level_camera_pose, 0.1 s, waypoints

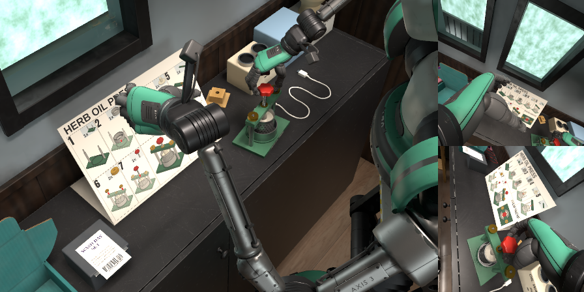R 133 962 1065, 0 100 0, -99 0 -12, 37, tips 14 22 124, 24 74 125, 6 74 125, -10 40 62, -21 39 56. L -99 605 662, 15 55 82, 99 -6 -14, 96, tips 15 12 123, 21 -106 124, 4 -106 125, -13 -107 122, -28 -104 102. Base. Camera 1150, 0 75 66, 100 0 0
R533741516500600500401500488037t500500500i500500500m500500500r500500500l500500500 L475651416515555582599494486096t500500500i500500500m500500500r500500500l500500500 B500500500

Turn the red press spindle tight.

R533740516500600500403500525023t501512497i499492498m500494498r500500497l501501499 L476651415515555582599494486096
